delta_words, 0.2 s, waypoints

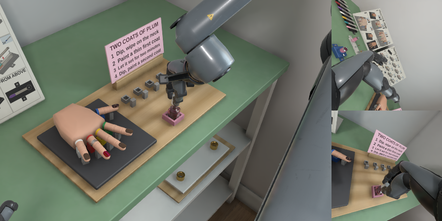R 74 618 695, -2 100 3, -25 -4 97, 8, tips 17 34 123, 24 57 125, 6 59 125, -14 43 56. L -212 435 251, 1 -15 99, 96 -28 -5, 96, tips 17 13 122, 29 -106 123, 6 -107 125, -18 -107 121. Base. Camera 702, 6 69 72, 100 -8 0

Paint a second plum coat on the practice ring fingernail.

R close 8t502514496i500491497m500494498r500500501 L right 1 B500500500
